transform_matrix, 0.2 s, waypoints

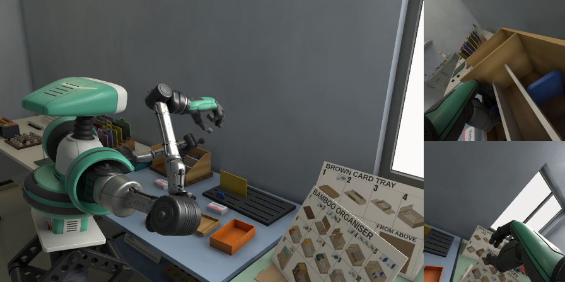R 399 -268 1255, 50 0 -87, 87 1 50, 18, tips 15 30 124, 24 63 125, 7 63 125, -10 41 66, -21 39 59. L 596 412 806, -4 8 -100, 28 -96 -8, 18, tips 15 -30 124, 24 -63 126, 7 -64 125, -10 -41 63, -22 -40 57. Base. Camera -198 -1226 1605, 50 80 -33, 85 -52 1
right matrix: -0.005 0.866 0.500 0.399 1.000 0.006 -0.001 -0.268 -0.003 0.500 -0.866 1.255; gripper: 0.018; thumb: 0.015 0.030 0.124; index: 0.024 0.063 0.125; middle: 0.007 0.063 0.125; ring: -0.010 0.041 0.066; little: -0.021 0.039 0.059
left matrix: 0.958 0.283 -0.042 0.596 0.285 -0.956 0.076 0.412 -0.019 -0.084 -0.996 0.806; gripper: 0.018; thumb: 0.015 -0.030 0.124; index: 0.024 -0.063 0.126; middle: 0.007 -0.064 0.125; ring: -0.010 -0.041 0.063; little: -0.022 -0.040 0.057
base: 0.000 0.000 0.000

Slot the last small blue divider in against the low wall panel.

right thumb: 0.015 0.031 0.124
left matrix: 0.958 0.283 -0.042 0.596 0.285 -0.955 0.076 0.413 -0.019 -0.085 -0.996 0.806; middle: 0.007 -0.063 0.125; ring: -0.010 -0.041 0.065; little: -0.021 -0.040 0.059
